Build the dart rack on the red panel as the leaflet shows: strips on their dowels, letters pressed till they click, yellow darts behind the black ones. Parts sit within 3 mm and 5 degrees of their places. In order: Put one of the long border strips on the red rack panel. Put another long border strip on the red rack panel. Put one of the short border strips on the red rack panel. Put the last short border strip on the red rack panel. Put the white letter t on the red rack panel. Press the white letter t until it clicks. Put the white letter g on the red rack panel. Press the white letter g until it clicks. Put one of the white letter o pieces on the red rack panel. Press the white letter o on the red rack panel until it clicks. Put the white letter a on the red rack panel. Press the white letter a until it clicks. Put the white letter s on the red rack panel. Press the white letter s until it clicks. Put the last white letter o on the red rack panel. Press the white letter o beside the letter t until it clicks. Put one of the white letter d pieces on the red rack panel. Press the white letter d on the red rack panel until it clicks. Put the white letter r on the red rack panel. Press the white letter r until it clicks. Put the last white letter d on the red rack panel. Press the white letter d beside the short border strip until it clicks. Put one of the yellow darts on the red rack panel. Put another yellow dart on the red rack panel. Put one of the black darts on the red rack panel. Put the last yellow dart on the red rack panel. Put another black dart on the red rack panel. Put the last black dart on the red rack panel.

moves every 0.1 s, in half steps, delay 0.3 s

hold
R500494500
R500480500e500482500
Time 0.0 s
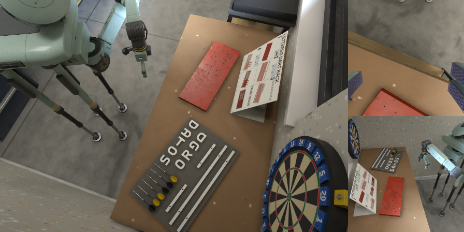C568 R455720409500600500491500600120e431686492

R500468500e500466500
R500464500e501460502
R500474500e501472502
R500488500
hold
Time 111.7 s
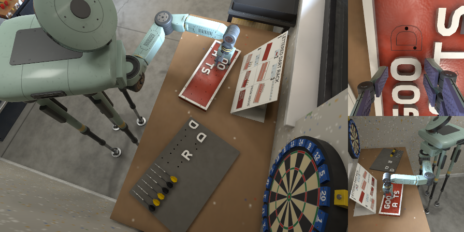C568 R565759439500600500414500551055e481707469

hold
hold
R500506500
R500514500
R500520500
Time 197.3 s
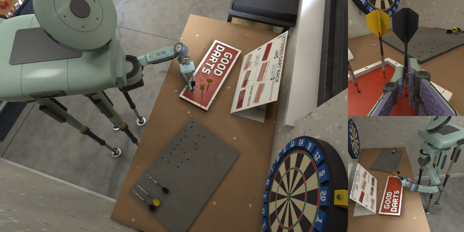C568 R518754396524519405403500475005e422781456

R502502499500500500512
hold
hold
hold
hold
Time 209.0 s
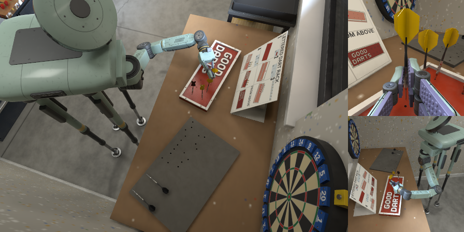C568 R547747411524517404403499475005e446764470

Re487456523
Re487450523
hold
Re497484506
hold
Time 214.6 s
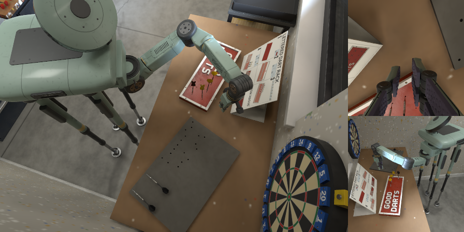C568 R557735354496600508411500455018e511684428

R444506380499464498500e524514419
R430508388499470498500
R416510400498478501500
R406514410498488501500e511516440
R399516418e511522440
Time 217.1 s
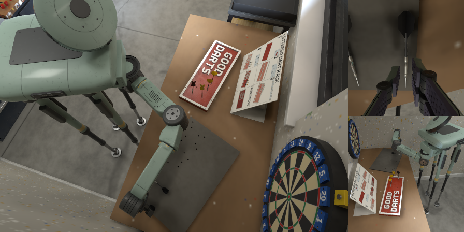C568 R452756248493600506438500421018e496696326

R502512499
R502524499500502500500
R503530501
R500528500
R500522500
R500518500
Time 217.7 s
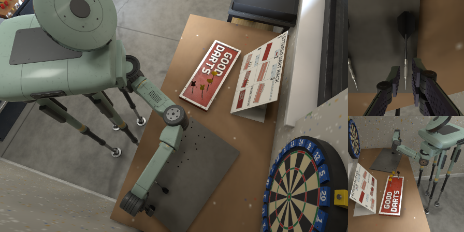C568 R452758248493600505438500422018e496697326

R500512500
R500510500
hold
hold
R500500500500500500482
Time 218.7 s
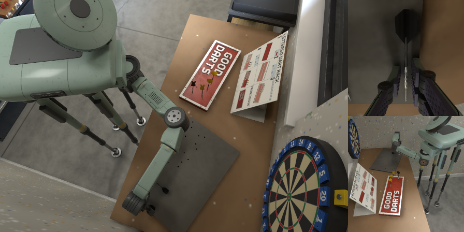C568 R452764248493600505437500422013e497700326

hold
hold
hold
hold
R500480500
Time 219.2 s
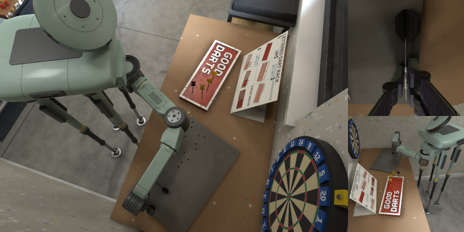C568 R452764248493600505438500422006e497700326

R503462505
R516456534500502500500
R532458567501504502500
R545456592501510502500
R555452602503516501500
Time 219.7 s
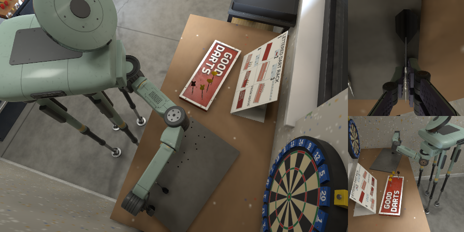C568 R452760249493600505437500422005e497698326

R564448606503522501500
R569448602503524501500
R577446600503526501500
R580446593502526499500e535492599
R586446592502528499500
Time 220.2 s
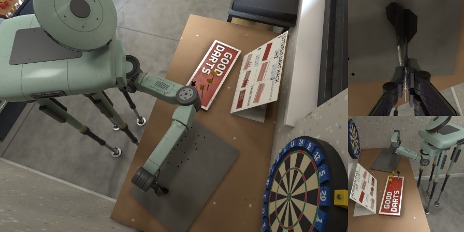C568 R465748271494600505429499429005e511690348

R589446588503530501500
R588446587503532501500
R588446587502532499500
R588448587502532499500
R589446588503532501500e497492583
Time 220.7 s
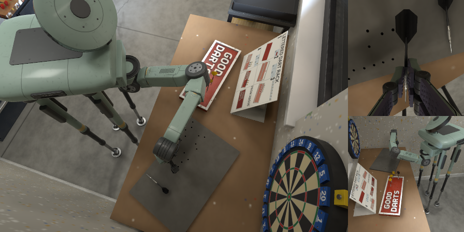C568 R486734296495600506414499449005e520687375

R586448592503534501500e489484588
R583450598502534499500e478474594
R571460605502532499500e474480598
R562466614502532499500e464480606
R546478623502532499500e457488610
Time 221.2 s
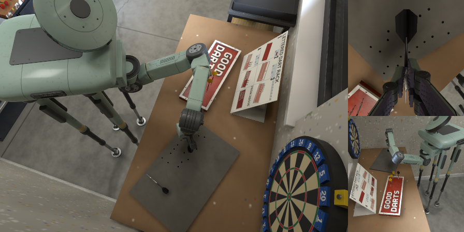C568 R509720319497600508403499476005e521686400

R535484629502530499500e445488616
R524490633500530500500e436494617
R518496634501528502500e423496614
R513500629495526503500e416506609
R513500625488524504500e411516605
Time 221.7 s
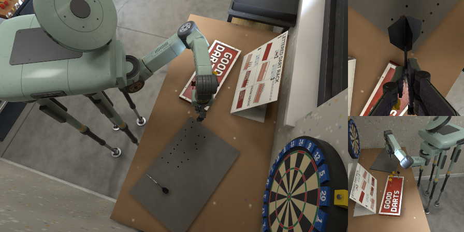C568 R523712349500600508400500504005e511682428

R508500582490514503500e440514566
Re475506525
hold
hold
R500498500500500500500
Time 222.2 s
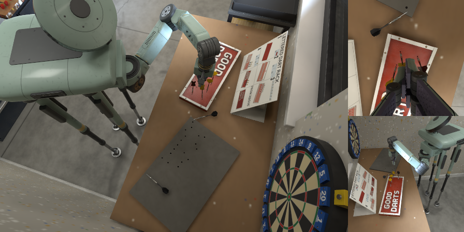C568 R527712381500600501403500526000e491685455

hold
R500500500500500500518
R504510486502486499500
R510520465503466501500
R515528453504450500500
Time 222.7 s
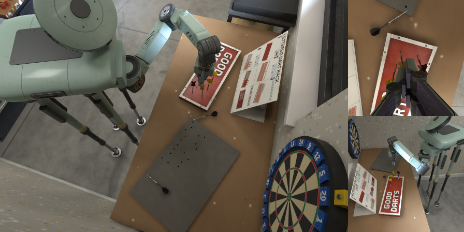C568 R527712381500600501403500526000e490685455

R515530453504442500500
R513532457504438500500e516474466
R511534462504438500500e527496470
R510536467504436500500e531510474
R510538472504436500500e532522480
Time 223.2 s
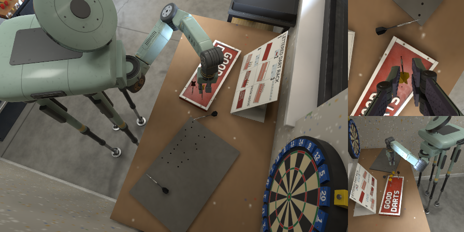C568 R530717372499600504400499494018e493679449

R507538476503438501500e524514482
R505540479503440501500e525522487
R504540482504438503500e522522490
R504544486502438504500e512512493
R503544489502436504500e508510498
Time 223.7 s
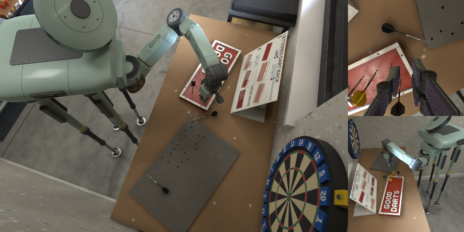C568 R532726364495600507417500445018e501680442

R501544490502438504500e515532503
R501550490502436504500e514532504
R504552491502438504500
R502554492499438503500
R501558490499438503500e508538514
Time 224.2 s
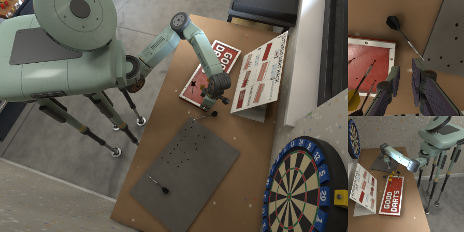C568 R533738360488599505465500406018e505686440

R501556490499450503500e513548511
R503550489499464503500e510536506
R502532495498480501500
hold
R500502500
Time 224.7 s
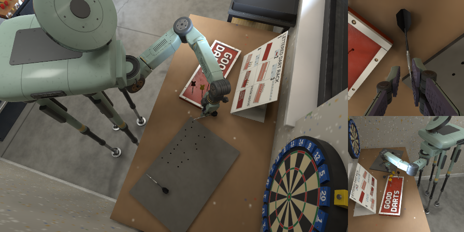C568 R534753357484599497519500402018e507693442

R500500500
hold
R500510500
R500522500
R502530499
R502530499502500499500
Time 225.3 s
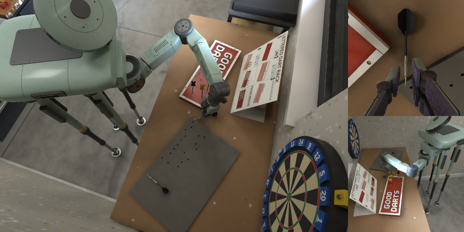C568 R534757357483598495527500404018e508696442

R501524502
R500516500
R500512500
R500508500
R500504500
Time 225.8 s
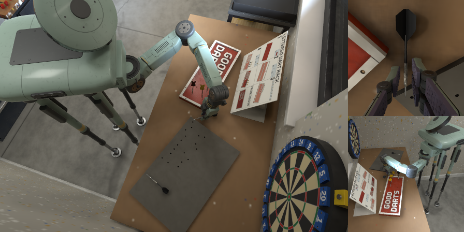C568 R534764357484599496527500404018e509698442

hold
R500500500500500500482
hold
hold
hold
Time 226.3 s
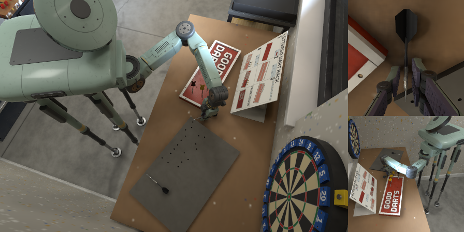C568 R534766357484599496527500404018e509699442

hold
hold
hold
hold
hold
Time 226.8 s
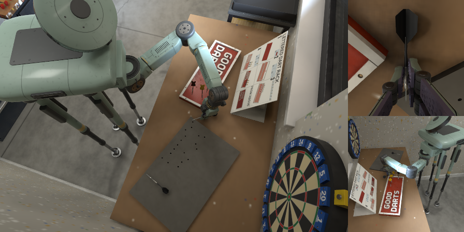C568 R534766357484599496527500404006e509699442

hold
R500482500
R504460500500502500500
R526440506500508500500
R548426513500518500500
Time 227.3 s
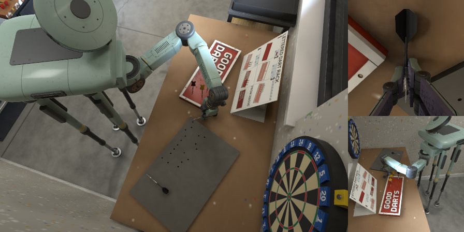C568 R534766357484599496527500404005e509699442

R567414518501534502500
R575404521501548502500
R574398528500558500500
R564406538502560499500
R548416556502562499500
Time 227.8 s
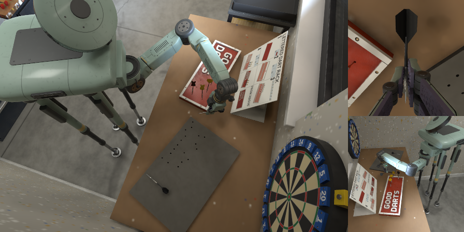C568 R543749359483599498514500401005e509694439

R535424572500562500500
R511442592500562500500e470476532
R491456605502562499500e450472554
R466472609502560499500e439484572
R448482605499558498500e427496583
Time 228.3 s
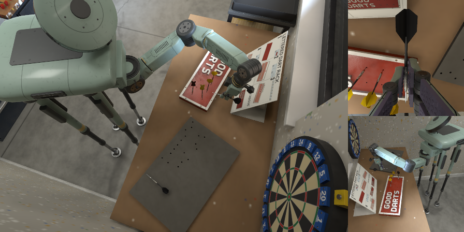C568 R558725371484598506461499408005e510688433

R441492584485548490500e402498596
R437500559469536480500e389524606
R439504538456524474500e387562607
R444510526450514470500e377572596
R450514518446506472500e377590583
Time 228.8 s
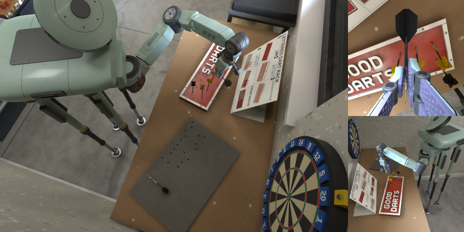C568 R551718396492599511422500438005e492684453

R451516515444502471500e382620568
R457522512444500471500e397652549
R460528510444498471500
R467536506444500471500
R472542506445500470500
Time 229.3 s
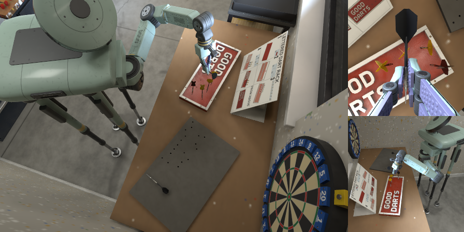C568 R536720405517594471413500451005e460705477

R479548502445500470500
R485552501446500472500
R490560499449500473500e440682394
R495562498454500475500e441642391
R496556497467500481500e453598409
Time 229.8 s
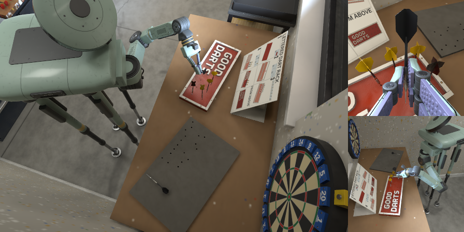C568 R526730407541556428413500451005e436754475

R497546499481500490500e475558436
R499530498
R499516498
R500506500
R500502500500500500500
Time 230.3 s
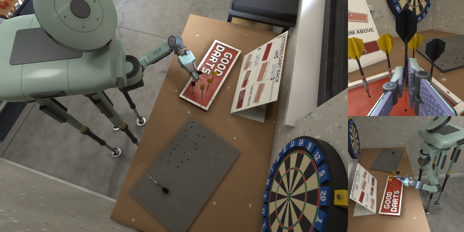C568 R524745407549518415413500450005e423788450

hold
hold
R500502500497500499500
R500504500494500497500
R500508500491500496500
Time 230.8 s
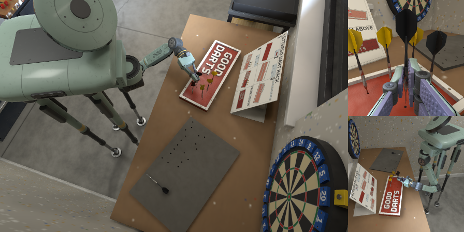C568 R524747407549518414413499451005e422790448

R501510502
R501510502
R500510500
R500510500
R500510500
